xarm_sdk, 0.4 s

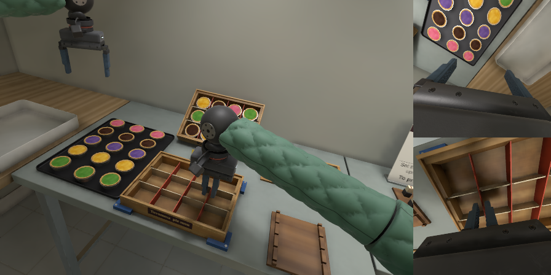R 547 -435 46, 0 0 -100, 36 93 0, 14. L 855 -36 244, 0 0 -100, -2 100 0, 108. Camera 82 -356 513, 84 -9 -53, -4 -99 11
right.set_servo_cartesian([546.6, -435.4, 46.2, -179.8, 0.0, 158.8])
right.set_gripper_position(109)
left.set_servo_cartesian([855.1, -35.9, 243.9, 179.8, -0.2, -178.8])
left.set_gripper_position(838)

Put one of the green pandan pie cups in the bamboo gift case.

right.set_servo_cartesian([521.5, -486.5, 109.6, -179.8, -0.1, 158.8])
left.set_servo_cartesian([785.0, -69.0, 199.6, 180.0, 0.2, -173.3])
left.set_gripper_position(461)
